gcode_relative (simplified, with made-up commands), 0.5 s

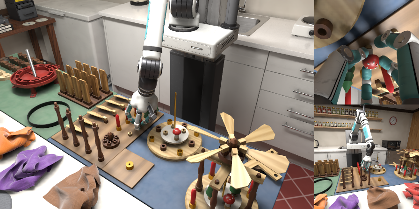R 549 100 887, 1 -21 -98, 0 -98 21, 28, tips 0 -9 146, 31 -10 146, 17 23 146, -17 23 146, -25 -8 147. Base. Camera 1142 616 1509, -66 -49 -57, -58 81 -2

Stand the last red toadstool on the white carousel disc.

G91 G1 X0.1 Y-0.2 Z61.3 A0.0 B0.0 C0.0 S12.8
